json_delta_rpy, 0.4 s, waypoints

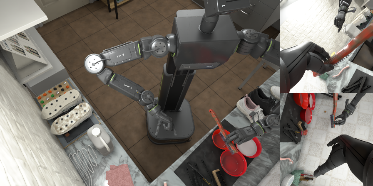R 419 -190 321, 85 -4 -53, 13 98 13, 56, tips 13 -7 104, 13 86 105, 5 37 62, -9 34 55, -18 33 50. L 475 110 330, 25 -47 -85, -14 85 -51, 14, tips 15 -25 105, 20 -51 105, 5 -52 105, -9 -36 47, -18 -35 43. Base. Camera 712 -342 1271, -49 3 -87, 7 100 0

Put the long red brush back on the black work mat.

{"right": {"position": {"x": 5.7, "y": 19.2, "z": -6.6}, "rotation": {"roll": 11.3, "pitch": 11.0, "yaw": -10.0}, "grip": 0.51, "thumb": {"thumb_x": 0.1, "thumb_y": 14.3, "thumb_z": 1.8}, "index": {"index_x": 0.0, "index_y": -16.0, "index_z": 2.5}, "middle": {"middle_x": 0.0, "middle_y": 0.0, "middle_z": -1.0}, "ring": {"ring_x": 0.2, "ring_y": 0.0, "ring_z": -1.5}, "little": {"little_x": 0.0, "little_y": -0.1, "little_z": -0.8}}, "left": {"position": {"x": -5.9, "y": -14.5, "z": -8.6}, "rotation": {"roll": -5.8, "pitch": -17.1, "yaw": -5.2}, "grip": 0.00, "thumb": {"thumb_x": 2.4, "thumb_y": -24.1, "thumb_z": -9.0}, "index": {"index_x": -2.4, "index_y": 14.0, "index_z": -5.8}, "middle": {"middle_x": -0.6, "middle_y": 9.3, "middle_z": -4.0}, "ring": {"ring_x": -0.3, "ring_y": 0.7, "ring_z": -0.3}, "little": {"little_x": 0.3, "little_y": 0.0, "little_z": -0.1}}}
